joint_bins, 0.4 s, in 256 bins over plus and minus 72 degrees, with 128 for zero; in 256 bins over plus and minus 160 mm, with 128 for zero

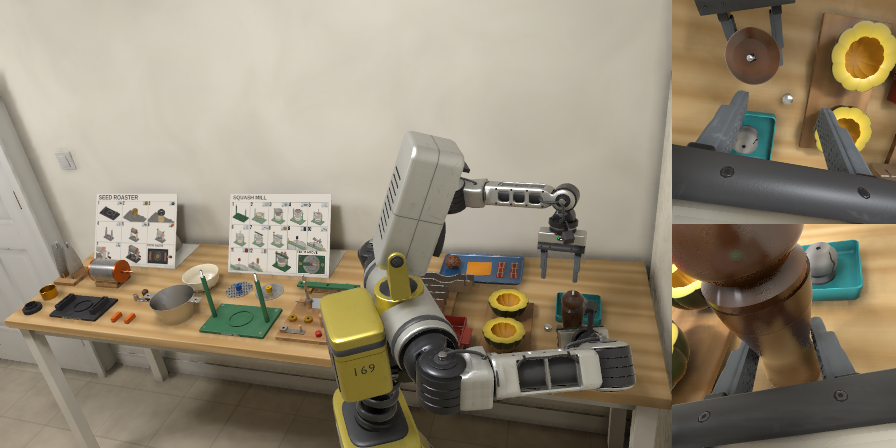R joints 85 9 -125 74 -127 -14 -142, 512 136 70, 24 87 -43, 97 -26 0, 47. L joints 102 36 -99 76 -69 91 94, 503 185 213, -13 -14 -98, -81 58 3, 65. Torso joints 406. Base. Camera -162 -960 1080, 9 89 -45, 97 -18 -16

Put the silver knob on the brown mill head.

128 128 128 128 128 128 128 86 123 139 114 142 115 107 166 115 127 128 128 128
